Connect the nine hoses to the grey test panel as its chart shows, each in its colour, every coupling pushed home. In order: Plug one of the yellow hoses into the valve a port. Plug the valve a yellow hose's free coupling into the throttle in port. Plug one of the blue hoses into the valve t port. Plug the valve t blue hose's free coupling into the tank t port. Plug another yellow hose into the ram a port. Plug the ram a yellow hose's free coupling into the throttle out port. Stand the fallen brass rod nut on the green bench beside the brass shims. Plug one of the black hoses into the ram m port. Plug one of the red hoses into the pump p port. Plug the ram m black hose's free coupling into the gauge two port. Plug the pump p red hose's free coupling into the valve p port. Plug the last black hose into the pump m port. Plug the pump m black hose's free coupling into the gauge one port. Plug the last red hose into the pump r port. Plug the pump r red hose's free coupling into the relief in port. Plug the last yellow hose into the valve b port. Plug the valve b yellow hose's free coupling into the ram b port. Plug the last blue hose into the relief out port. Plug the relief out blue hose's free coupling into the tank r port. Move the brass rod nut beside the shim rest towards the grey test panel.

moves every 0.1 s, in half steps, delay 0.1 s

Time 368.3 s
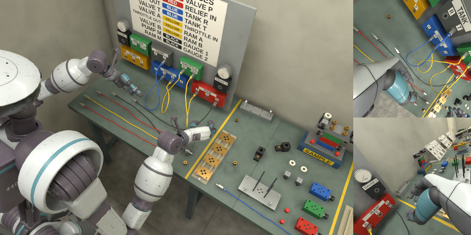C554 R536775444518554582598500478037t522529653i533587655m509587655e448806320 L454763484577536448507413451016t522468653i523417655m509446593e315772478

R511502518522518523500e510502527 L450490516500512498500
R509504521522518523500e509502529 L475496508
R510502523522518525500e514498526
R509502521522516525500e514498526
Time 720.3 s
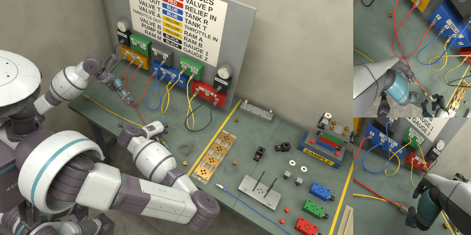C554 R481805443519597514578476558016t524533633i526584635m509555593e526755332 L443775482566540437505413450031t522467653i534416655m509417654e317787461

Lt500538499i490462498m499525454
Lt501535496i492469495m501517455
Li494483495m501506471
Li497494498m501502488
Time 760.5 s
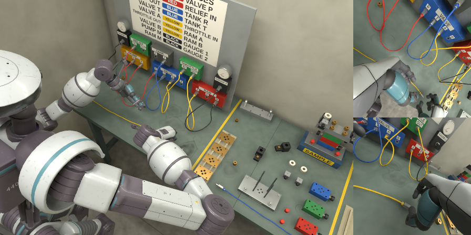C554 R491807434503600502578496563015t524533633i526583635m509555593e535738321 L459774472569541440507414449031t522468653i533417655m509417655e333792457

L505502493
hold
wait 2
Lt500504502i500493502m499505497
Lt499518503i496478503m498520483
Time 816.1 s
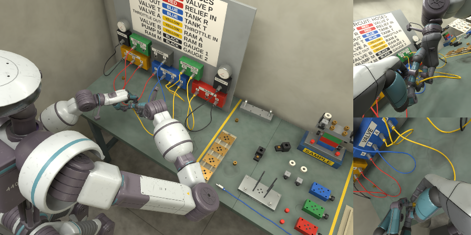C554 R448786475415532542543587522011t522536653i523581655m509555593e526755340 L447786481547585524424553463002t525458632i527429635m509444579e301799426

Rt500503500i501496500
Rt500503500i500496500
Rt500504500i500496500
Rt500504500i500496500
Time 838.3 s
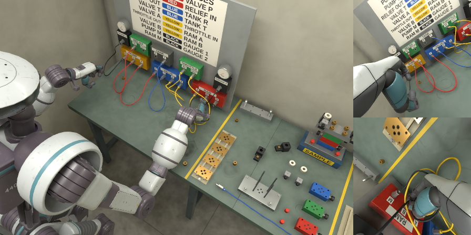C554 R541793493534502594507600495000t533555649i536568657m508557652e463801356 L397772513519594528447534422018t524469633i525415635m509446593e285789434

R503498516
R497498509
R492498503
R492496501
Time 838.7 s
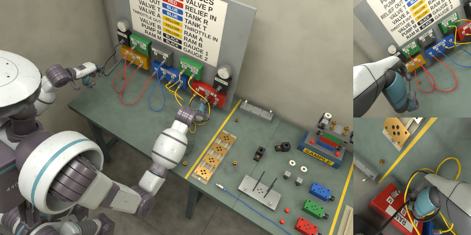C554 R541793493535502594507600495000t533554650i536568657m508556652e463802356 L398773514519594528447534422018t524469633i525415635m509446593e285789434

hold
hold
R498498500500500500500
hold
hold
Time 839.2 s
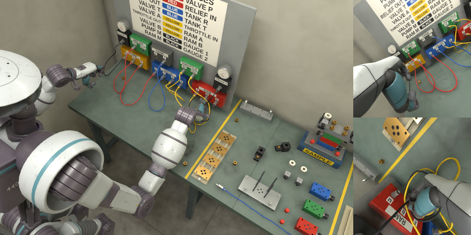C554 R541793493535502594507600495000t533554650i536568657m508554650e462802356 L397773514519594528447534422018t524469633i525415635m509446593e285789434

hold
R500500500500500500500
hold
hold
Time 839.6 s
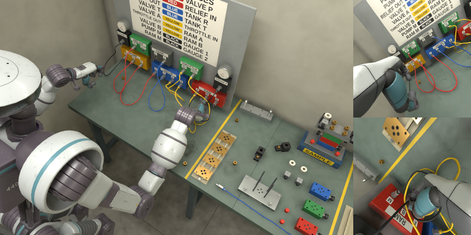C554 R541793493535502594507600495000t533554650i536568657m507553650e462802356 L397773514519594528447534422018t524469633i525415635m509446593e285789434

hold
R496498501t495522490i493476490m499494496
R494496501500498502500t493512495i495486494m501503500
Rt490493501i501502498m501518503
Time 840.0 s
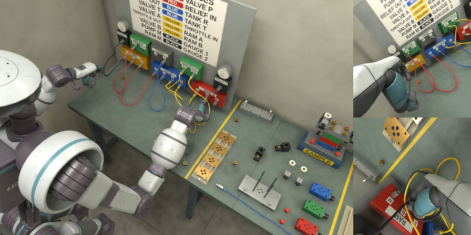C554 R541793493535502593507600495000t533553650i530571657m508551649e462802356 L398773514519594528447534422018t524469633i525415635m509446593e285789434

R494494501500496500500t488481503i503510499m503531506
Rt487477503i500511497m501532506
R500500498t490478502i499509497m500529505
R507498481t497492501i500507498m499518502
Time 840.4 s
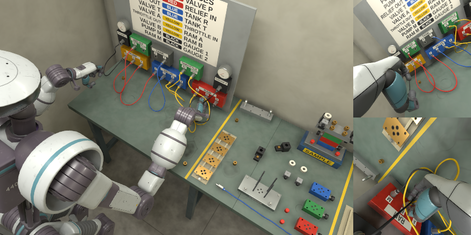C554 R540792493534502594507600495019t523539653i533580656m509576653e462802356 L397773514519594528447534422018t524469633i525415635m509446593e285789434

R511498458t500499501i500505499m499512502
R508490434500492498500t502503500m500506501
R501478421499484494500i500499500m501497500e502506437
R493468418496474490500i500497501m501491499e500504439
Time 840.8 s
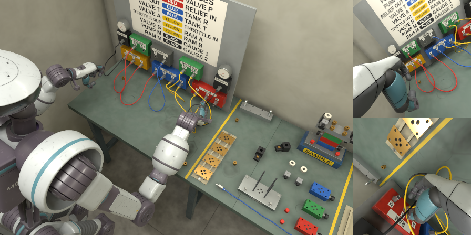C554 R541792485532503595507600495039t520531654i534587653m508594655e463802349 L397773514519594528447534422018t524469633i525415635m509446593e285789434

R484464424494468491500t501501500i500496501m500490499e501502445
R480460426494464489500t501511498i500499500m500495498e520494436
R478458429494464489500t502525493i499492498m499491496e540484423
R479460430494466489500t503532489i498488496m499488495e549476417
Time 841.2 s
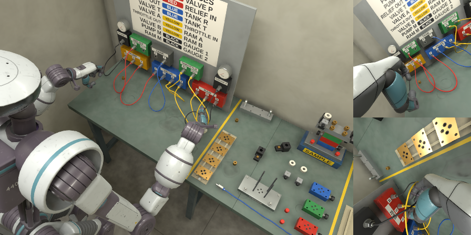C554 R537783466508505600517598494025t522538652i533584654m509585654e464803336 L397773514519594528447534422018t524469633i525415635m509446593e285789434

R481462434494466491500t502518494i499491498m500492498
R484472448497472492500t500502500i500498500m500498500
R488484461497480494500t499496502i501501501m500502501
R490494475t499494503m500502501
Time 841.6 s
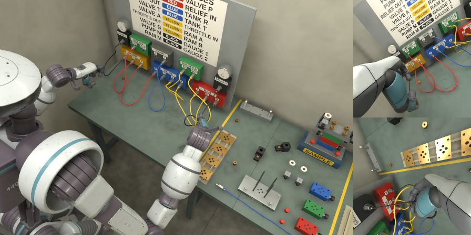C554 R533776455488508599525597495001t523556648i533576652m509578652e474798321 L398773514519594528447534422018t524469633i525415635m509446593e285789434

Rt498480505i501505502m500502501
Rt499480504i501507502m500504501
R497502492
hold
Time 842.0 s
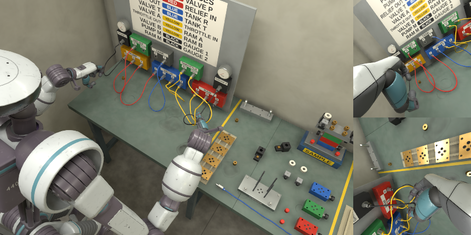C554 R532776453486509599525597495025t521537653i534582654m509583655e475797318 L397773514519594528447534422018t524469633i525415635m509446593e285789434

Rt500497501i500503501m500499499
Rt500489502i498512502m499492496
Rt500474503i497526503m498474474
Rt500464500i493537499m499472454
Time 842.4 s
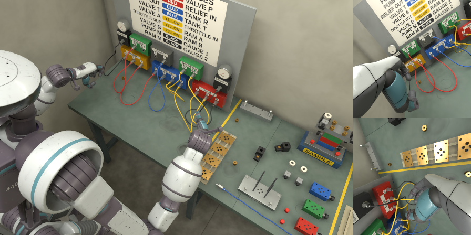C554 R532776453486509599525597495037t521527654i533591656m508578651e475797318 L397773514519594528447534422018t524469633i525415635m509446593e285789434

Rt500465497i490532496m501483450
Rt501477496i493520495m501496467
Ri495508497
Rt500496499m500500495
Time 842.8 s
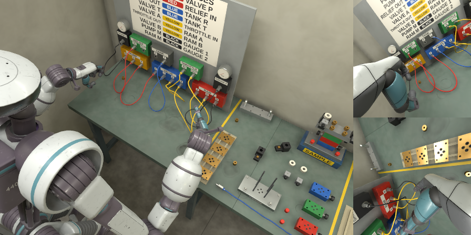C554 R532776453486509599525597495082t522488653i524627654m508554596e475797318 L397773514519594528447534422018t524469633i525415635m509446593e285789434

hold
hold
R500496500497496494500t500503501i499497501 L513482506504500497500
R498492500496492486500t500507502i499493501 L528464512505500495500t501498499i501503499m500500499
R498488502492486477500t500510501i500491500 L546442521509500494500t500499500i500501500m500500501
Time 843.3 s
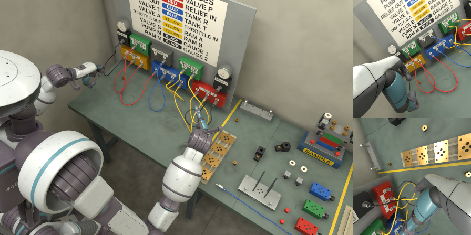C554 R532775453485510598527596495083t522486652i522625654m508554594e476797317 L398772515520594529448535422018t524469633i525415635m509446593e286789435

R495488505491484471500t500511500i500491499 L557430525513500492500t500499500i500502500m499500500
R497484505491482469500t499510500 L561424529513500492500t501495499i501505499m500500497
R494484503491482469500t500510500i500494499 L557428527513500492500t500499500i500501500m500500499
R494480501491482469500t500510500i500492500 L544440521511500492500i500499501m500500501
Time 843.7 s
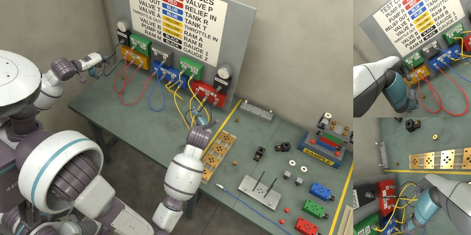C554 R531773453477519595546589493063t522500653i522613654m508554593e483793315 L410757520524590536450544425015t524467633i526418635m508446592e299790446

R492482501489482469500t500511500i500490500 L531460513507500495500i499497501m500500502
R492482503489482467500t500511500i500490500 L515480506
R493482505491482467500t500510500i500489500 L504492501502500498500
R492482503491480469500t500510500i500489500 L500500500
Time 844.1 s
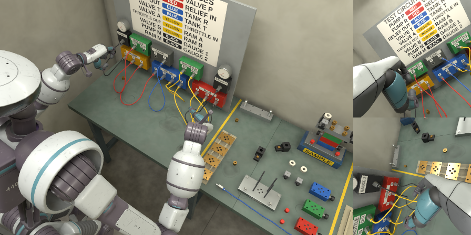C554 R529770453471531591564577495047t522511653i522603654m508554593e491787312 L417748524527587541451549428015t524467633i526417635m508446593e308790453

R492482503491480469500t500509500i501489500
R492482503491482469500t500509500i501489500e541466489
R492482503491482469500t500509500i500496500
R492482503491482467500t500509500i500496500
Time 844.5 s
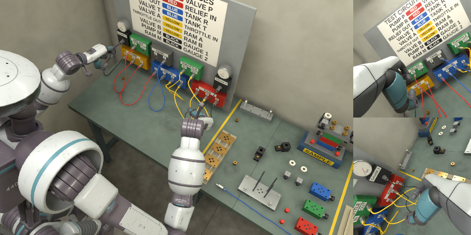C554 R527767454467546583582557501027t522524653i522588654m508554593e499780310 L417748524528587541452550428015t524467633i525416635m508446593e308790453

R493482505491482467500t500503500i500497500
R491482506489482469500i500499500
R490482504489482469500t500508498i501492498m500500498
R490484504491482469500t500502500i500499500m500500499
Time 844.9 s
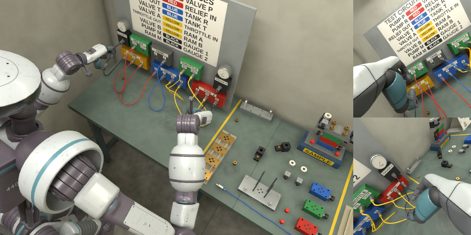C554 R526763455469559574593536510018t521531653i523585655m508554593e507774309 L417748524528587541452550428015t524467633i525416635m508446593e308790453

R490482504491482469500t501508498i501494499m500500499
R490484504491482469500t502518495i503484496m500500497
R491482506491482467500t500499500i500501500m500500501
R491484506491482469500t499492502i498507502
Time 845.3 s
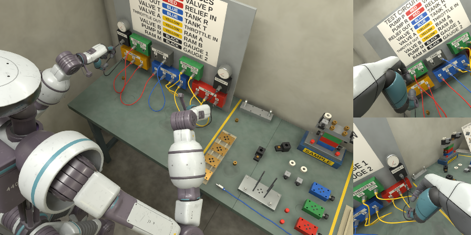C554 R524760455475571566597514521004t522541651i524576653m508554591e513768309 L417748524528587541452550428015t524467633i525416635m508446593e308790453

R488484504491482469500i498511503e528466498
R488484504491482469500e526466498
R490484504491482469500
R488484504489480469500
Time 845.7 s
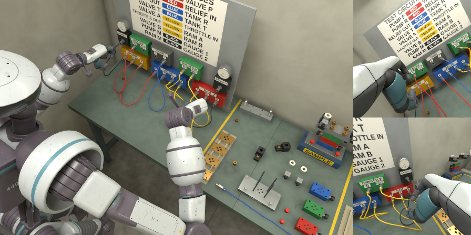C554 R522757456485580558594493534014t521533653i523582655m508554593e518761309 L417748524528587541452550428015t524467633i525416635m508446593e308790453

R488484504489482469500
R488484504491482469500
R488486504491482467500
R488484504491482467500
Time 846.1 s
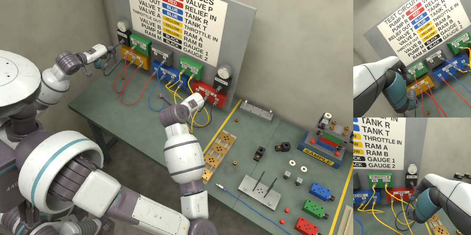C554 R520754456497586551584475548015t521533653i523583655m508554593e522756310 L417748524528587541452550428015t524467633i525416635m508446593e308790453

R488486504491482469500
R488486502489480469500
R488486502489482469500
R488486504491482471500
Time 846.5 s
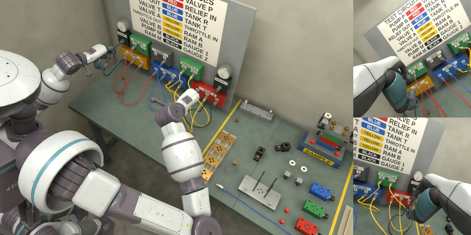C554 R519751457511588546571461559015t521533653i523583655m508554593e525751311 L417748524528587541452550428015t524467633i525416635m508446593e308790453

R490490504492482473500e514474498
R492490501494486477500e512476498
R494492501495492485500
R496498501497496492500
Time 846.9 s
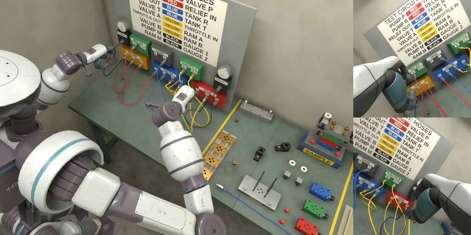C554 R517748457524587542553452570015t521533653i523583655m508554593e528746311 L417748524528587541452550428015t524467633i525416635m508446593e308790453

R500498500500498498500
hold
hold
hold
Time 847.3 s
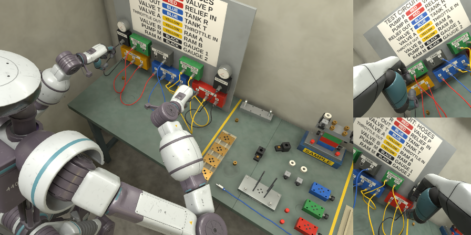C554 R517748457528587541548450572015t521533653i523583655m508554593e529746311 L417748524528587541452550428015t524467633i525416635m508446593e308790453

B500499500
B500497500
B500495500
R502500500 B499493500
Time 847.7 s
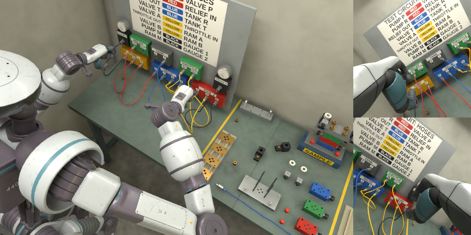C554 R517748457527587542548450572015t521533653i523583655m508554593e529746310 L417748524528587541452550428015t524467633i525416635m508446593e308790452

B499491500
B499489500
B499487500
B499485500
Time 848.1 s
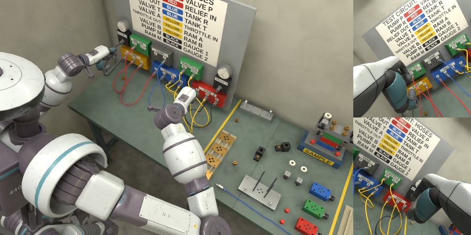C554 R520748454527587542548450572015t521533653i523583655m508554593e532746308 L421748521528587541452550428015t524467633i525416635m508446593e311790450

B499483500
B499481500
B498479500
B498478500
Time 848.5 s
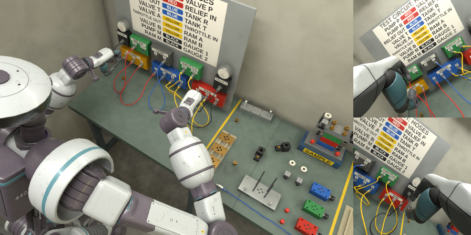C554 R526748450527587542548450572015t521533653i523583655m508554593e538746304 L427748516528587541452550428015t524467633i525416635m508446593e317790446

B498476500
B498474500
B498473500
B498471500
